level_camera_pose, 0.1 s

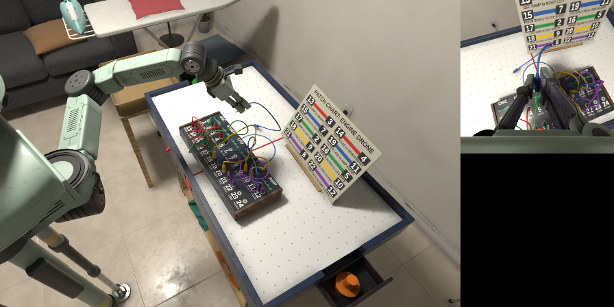R 45 662 743, 60 80 10, 17 0 -99, 11. Base. Camera 1660, 0 78 63, 100 0 0
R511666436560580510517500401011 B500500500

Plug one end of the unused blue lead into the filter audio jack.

R511678425569572511516500401008
